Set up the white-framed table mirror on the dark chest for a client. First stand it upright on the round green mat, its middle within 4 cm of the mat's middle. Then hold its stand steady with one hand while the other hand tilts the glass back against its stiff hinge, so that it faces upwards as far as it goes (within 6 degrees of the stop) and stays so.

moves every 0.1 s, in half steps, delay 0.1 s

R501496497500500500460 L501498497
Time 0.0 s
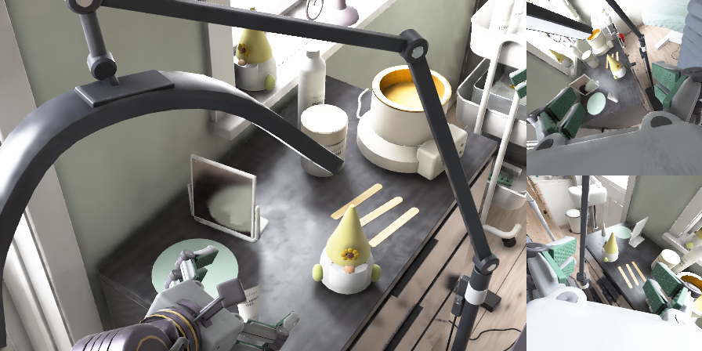C543 R609680483415548480485513598112e706708426 L497669376544551574577521440112e518714285

R486496503500500500460
R462494512500502500460
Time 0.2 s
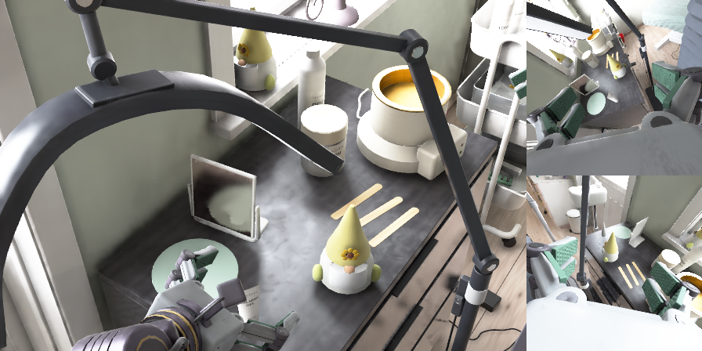C543 R608680483415548480485513598104e706708426 L497669376544551574577521440112e518714285

R434490524499502498464
R412488532501504497500
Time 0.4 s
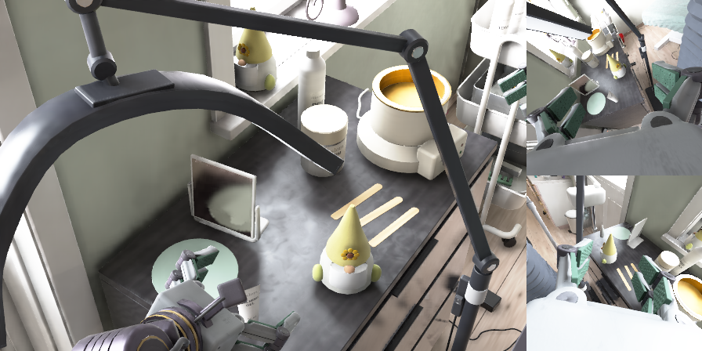C543 R603679485415548480485514598065e706708429 L497669376544551574577521440112e518714285

R398488535501504497500
R394488536501504497500
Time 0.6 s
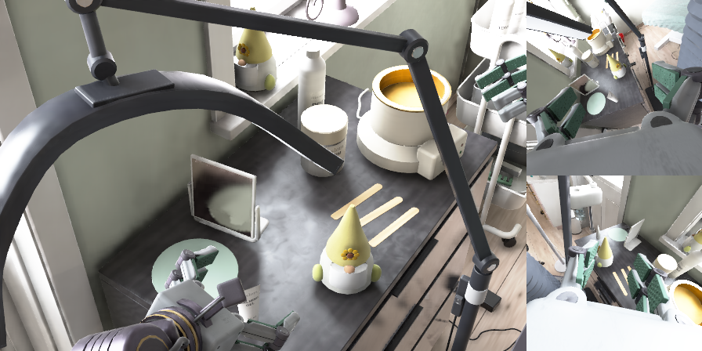C543 R593679488415549481486514598061e704704437 L497669376544551574577521440112e518714285

R395490534501506497500
R395492532501508497500
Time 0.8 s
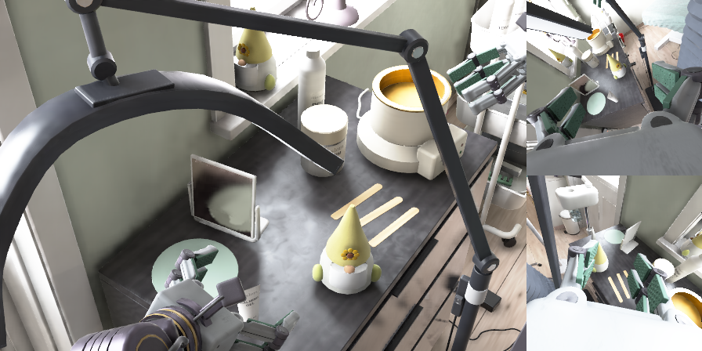C543 R582678493416551482487514598061e701699447 L497669376544551574577521440112e518714285

R401496525501508496500
R411500520501508496500
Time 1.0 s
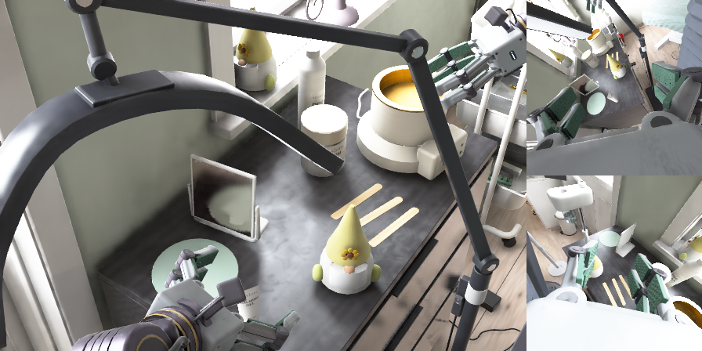C543 R571678496416552484490514598061e698693456 L497669376544551574577521440112e518714285

R420504514501508496500
R435504509501508497500
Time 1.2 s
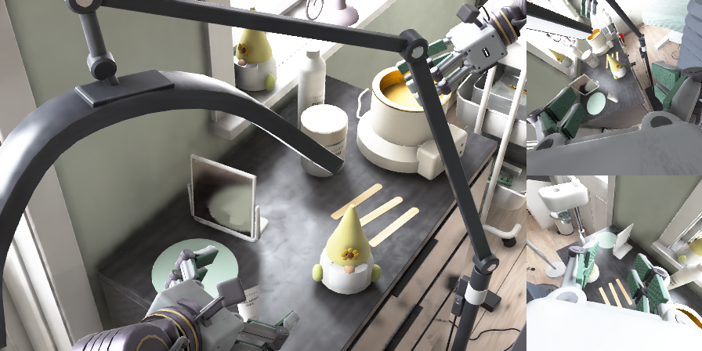C543 R562678498417554486492515599061e695685463 L497669376544551574577521440112e518714285

R449504506501508497500
R458506502499508498500
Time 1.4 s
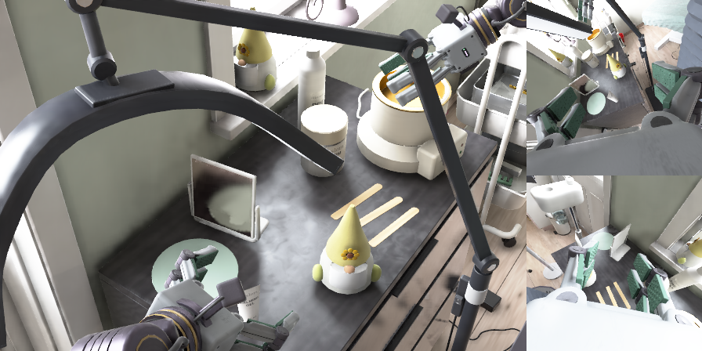C543 R555679499418555488495514599061e693678469 L497669376544551574577521440112e518714285

R460506502499506498500e473476525
R460506502501506497500e460506519
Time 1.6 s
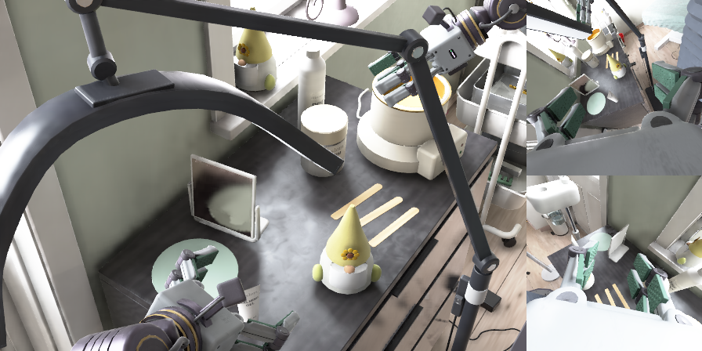C543 R551680500418556489497515599061e691674472 L497669376544551574577521440112e518714285

R456510503501508496500e443536514
R447516500500508494500e425558510
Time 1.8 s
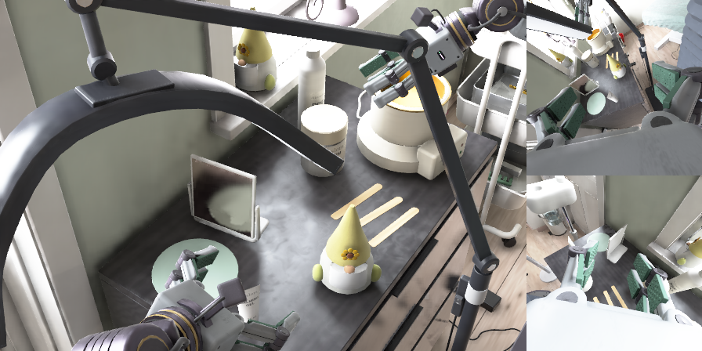C543 R546681501419558491500515599061e687673474 L497669376544551574577521440112e518714285

R442520498500510494500e417562507
R435522496501512491500e415550507
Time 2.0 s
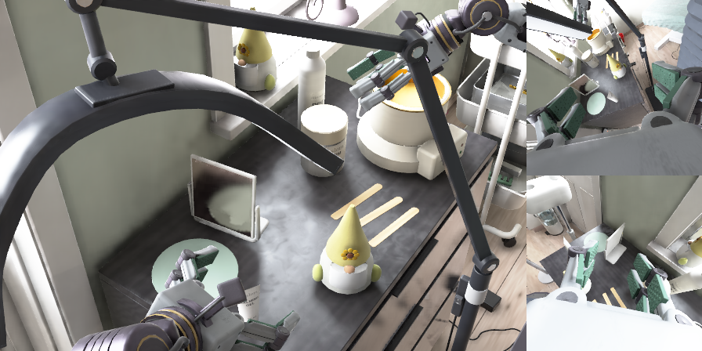C543 R540684501420560493503515599061e680679475 L497669376544551574577521440112e518714285

R423532492500516489500e405536509
R410542486499518485500e393534505
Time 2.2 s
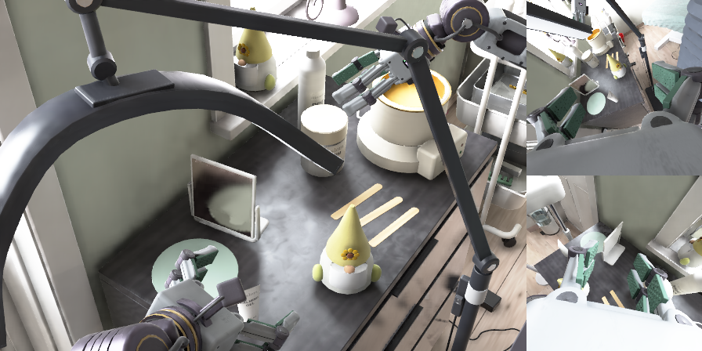C543 R533687501422563497508515599061e672684475 L497669376544551574577521440112e518714285

R406552481500520483500
R406558477500522483500
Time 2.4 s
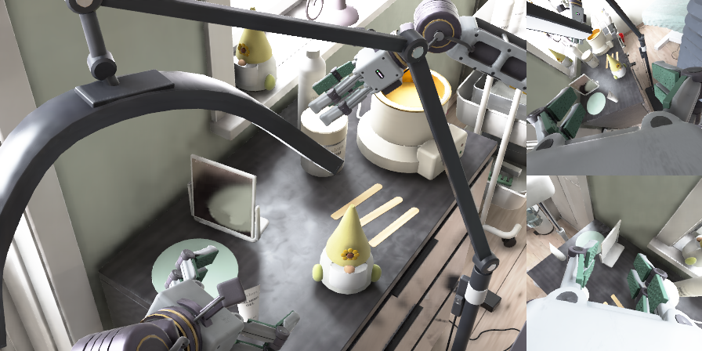C543 R523692499426567501515515598061e662687476 L497669376544551574577521440112e518714285

R413562472500524483500
R418564468500524483500
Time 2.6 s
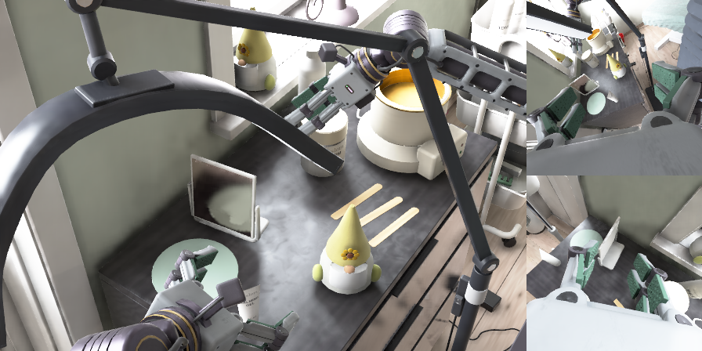C543 R513698497430571507523514596061e650690475 L497669376544551574577521440112e518714285

R421568465499524481500
R430564466499524481500e403506478
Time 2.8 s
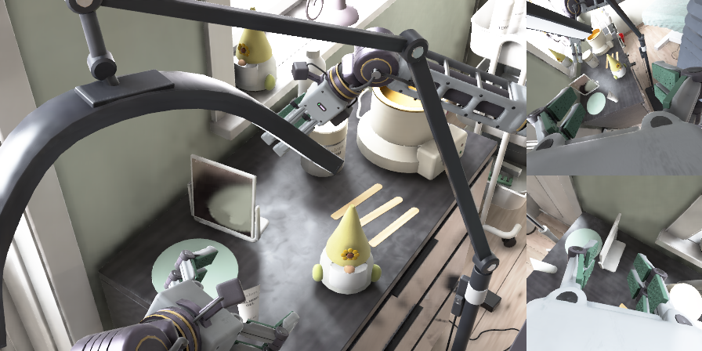C543 R505705494436576512532512594061e640692474 L497669376544551574577521440112e518714285

R445552471501520485500
R465534479501512491500
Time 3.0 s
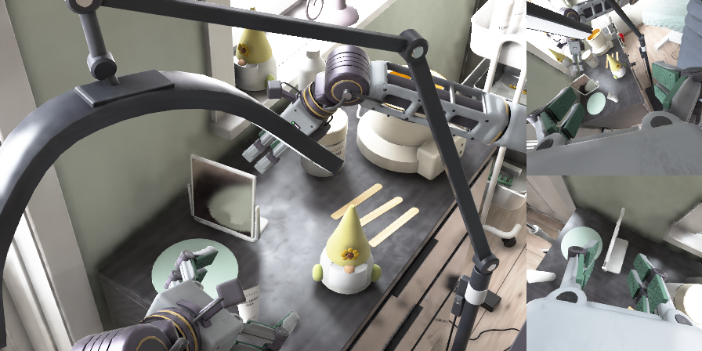C543 R497712491443580517541509591061e630693471 L497669376544551574577521440112e518714285

R485516488501506496500
hold
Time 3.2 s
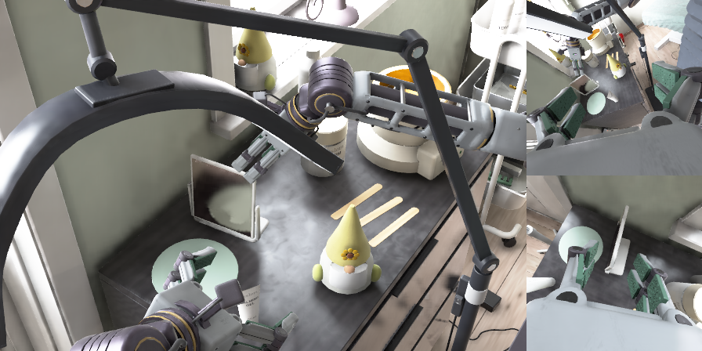C543 R494715489445582519544508590061e624693470 L496669376544551574577521440112e518714285

L504496499
hold
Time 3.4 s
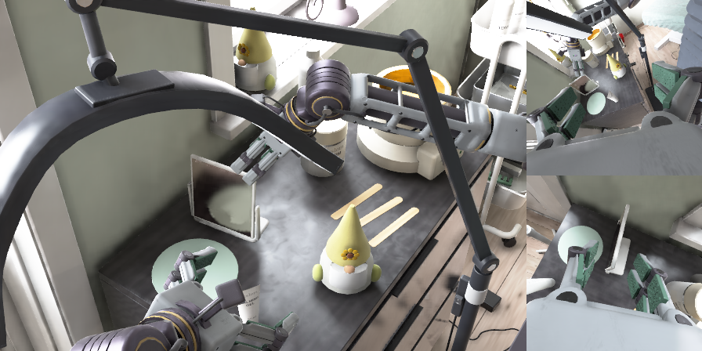C543 R494716489446582520545508589061e623693469 L497669375544551574577521440112e518714285

hold
hold
R502496499
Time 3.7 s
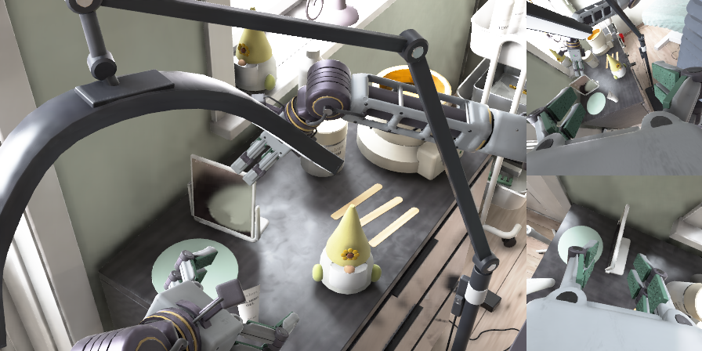C543 R494716489446582520544508589061e623693469 L496669375544551574577521440112e518714285

hold
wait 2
R496514501500500500485
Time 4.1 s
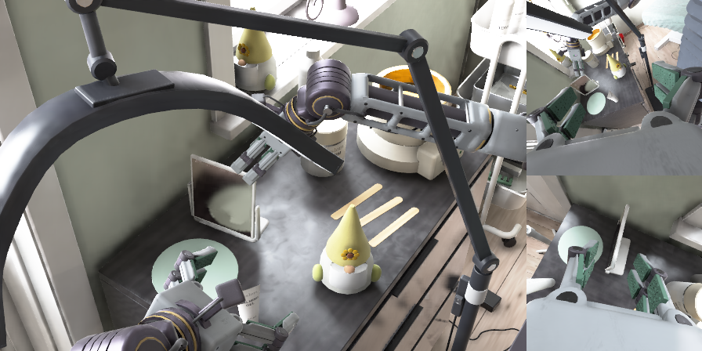C543 R494716489446582520544508589061e623693469 L497669375544551574577521440112e518714285

R491532503
R487544505
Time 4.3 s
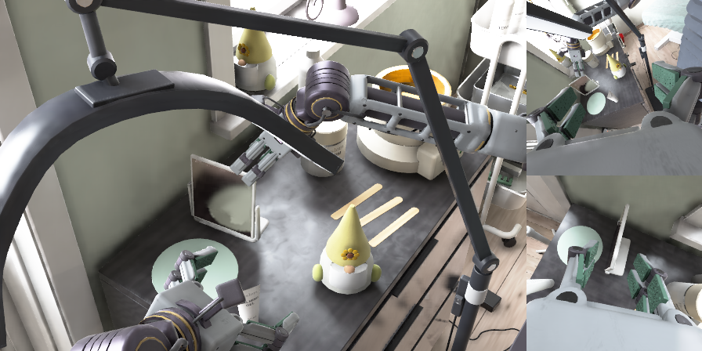C543 R493718489446582520544508589057e623693469 L497669375544551574577521440112e518714285

R485546505
R485548505
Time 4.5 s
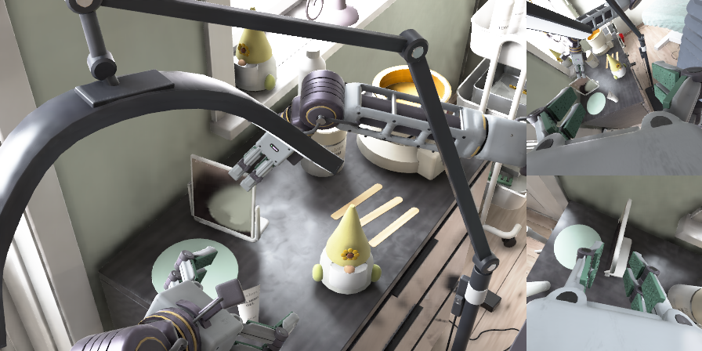C543 R491723490446582520544508589046e622694468 L496669376544551574577521440112e518714285

R484548504
R487540505501502502500
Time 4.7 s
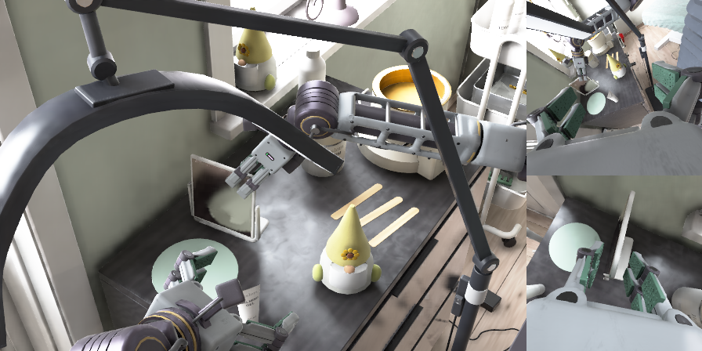C543 R489728491446582520544508589046e621695467 L496669376544551574577521440112e518714285

R489534504
R494518502
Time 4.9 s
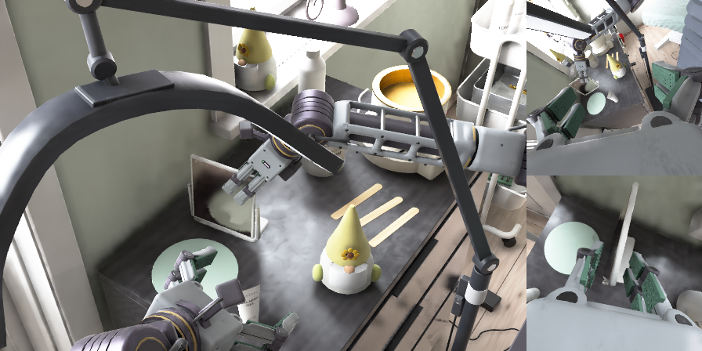C543 R488733491446582520545508589046e619696465 L496669375544551574577521440112e518714285

hold
hold
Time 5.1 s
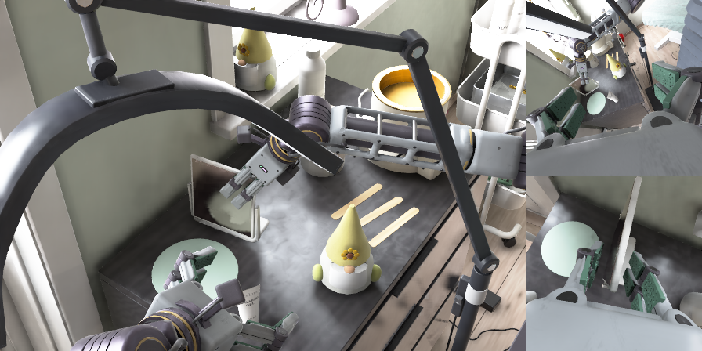C543 R487735491446582520545508589046e618697464 L496669375544551574577521440112e518714285

hold
hold
R502498499
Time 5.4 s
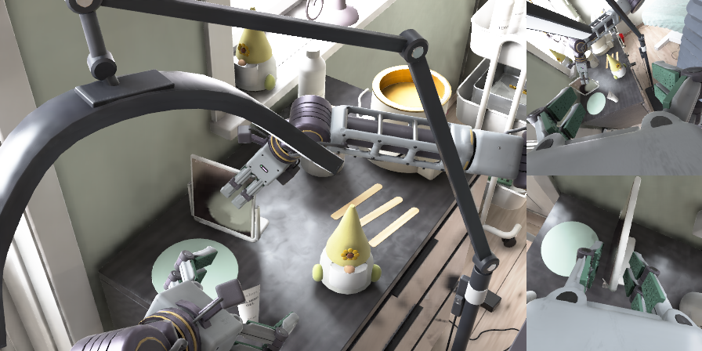C543 R487735491446581520545508589046e619697465 L497669375544551574577521440112e518714285

R502498499500500500460
R502498499500500500460
R502496499500500500460
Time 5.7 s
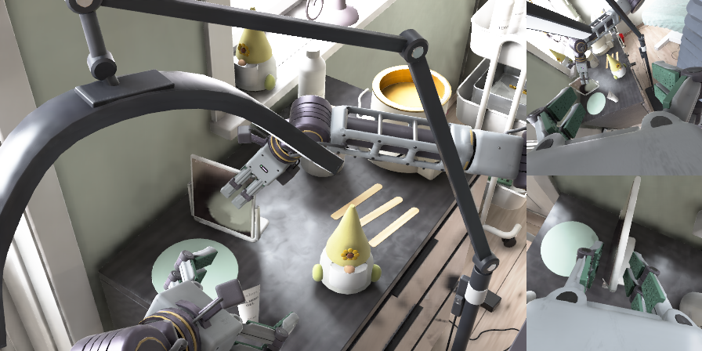C543 R487735492446582520545508589043e618697465 L496669375544551574577521440112e518714285

R502496499500500500471
hold
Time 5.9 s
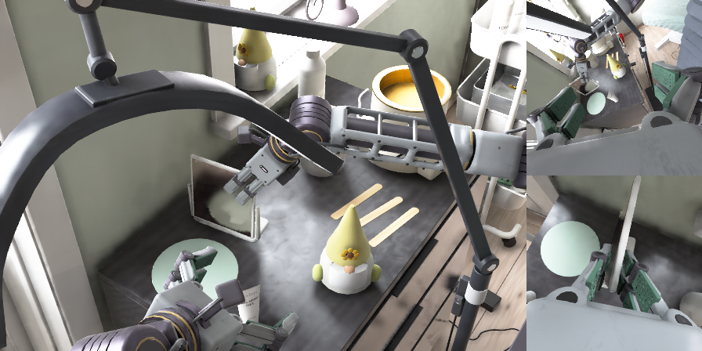C543 R487735492446582520545508589010e618697465 L496669375544551574577521440112e518714285

hold
hold
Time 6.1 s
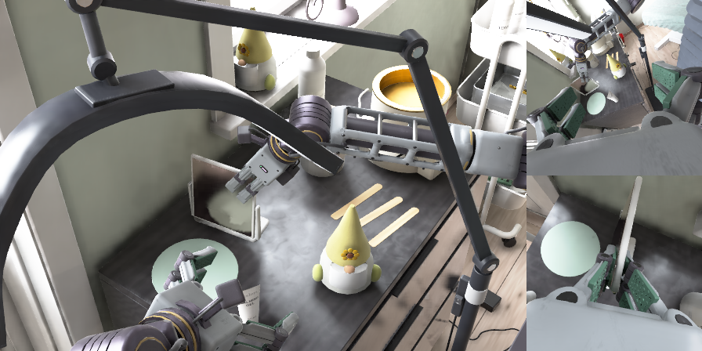C543 R487735492446582520545508589008e618697464 L496669375544551574577521440112e518714285

hold
hold
hold
R504494499
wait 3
R506492506494500502500
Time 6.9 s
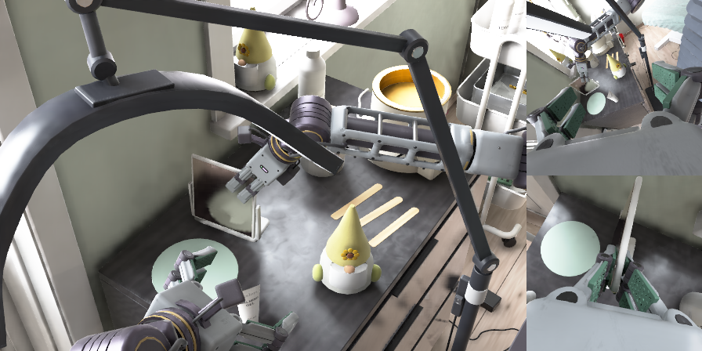C543 R487735491446582520545508589008e619697465 L496669376544551574577521440112e518714285

R509490514489500506500
R513488519486500507500
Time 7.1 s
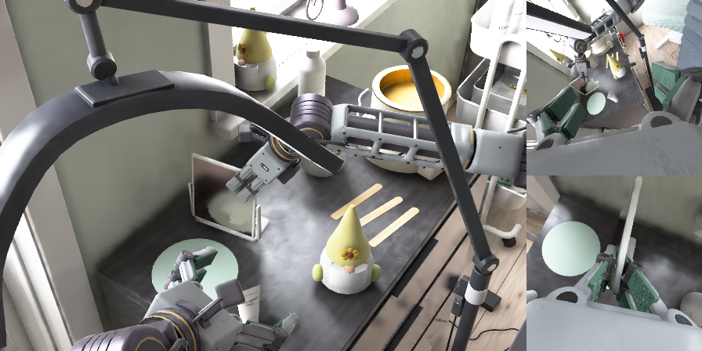C543 R487734492445582518545510589008e619697465 L496669375544551574577521440112e518714285

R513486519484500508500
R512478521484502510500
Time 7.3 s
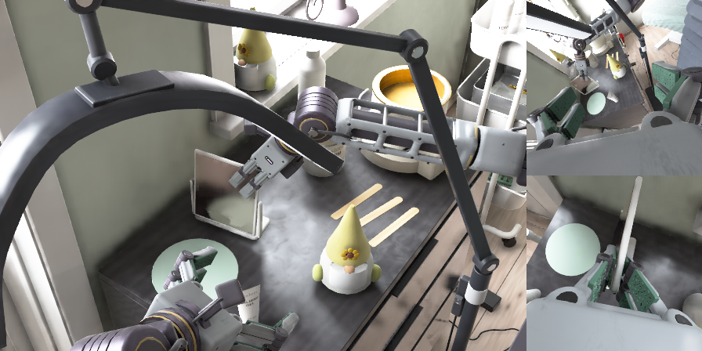C543 R489734494443581513544517588008e620697465 L496669376544551574577521440112e518714285

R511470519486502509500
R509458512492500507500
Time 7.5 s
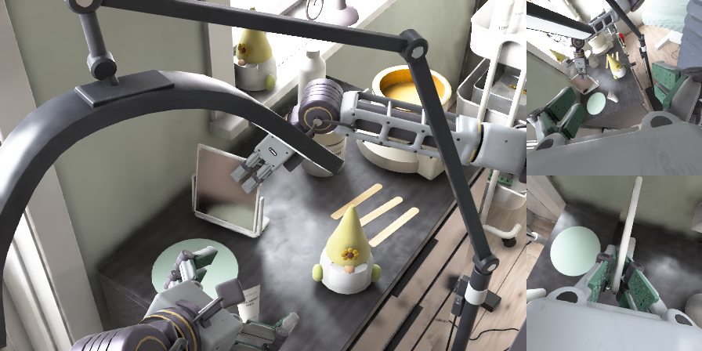C543 R490732497440580509544523587008e622697466 L496669376544551574577521440112e518714285

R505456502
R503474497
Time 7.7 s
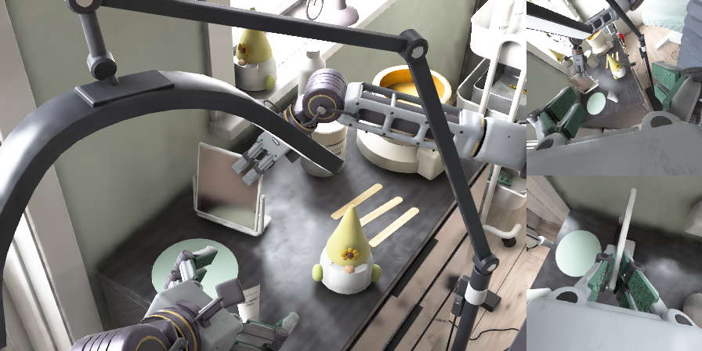C543 R490728498439579507543526586010e623696467 L497669376544551574577521440112e518714285

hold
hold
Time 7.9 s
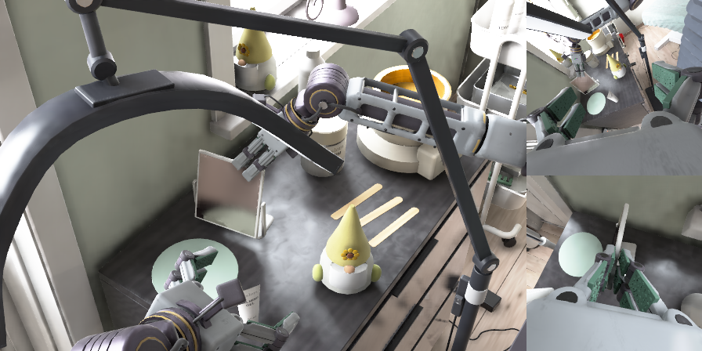C543 R490726498439579507543526586010e623695468 L497669375544551574577521440112e518714285

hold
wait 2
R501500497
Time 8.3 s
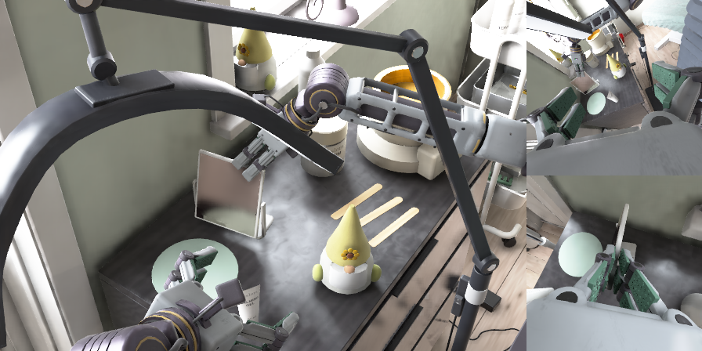C543 R490726498439579507543526586010e623695468 L497669376544551574577521440112e518714285

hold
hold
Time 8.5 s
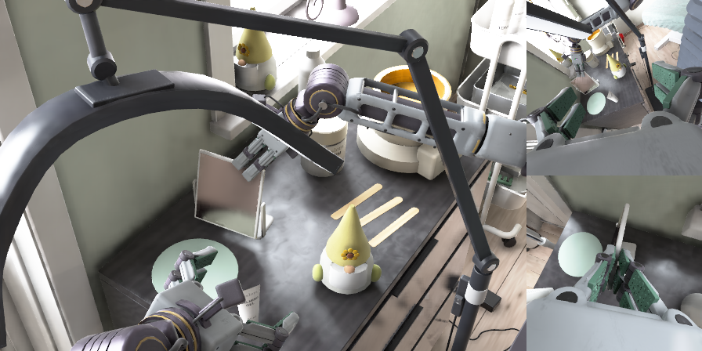C543 R490726498439579507543526586008e623695467 L497669376544551574577521440112e518714285

hold
R502498499500500500537
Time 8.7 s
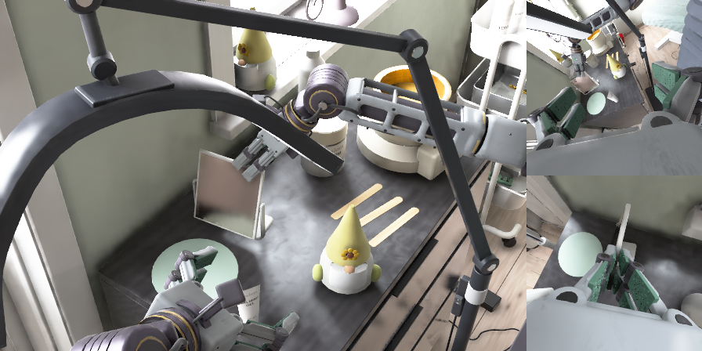C543 R490726498439579507543526586008e623695467 L497669376544551574577521440112e518714285

hold
hold
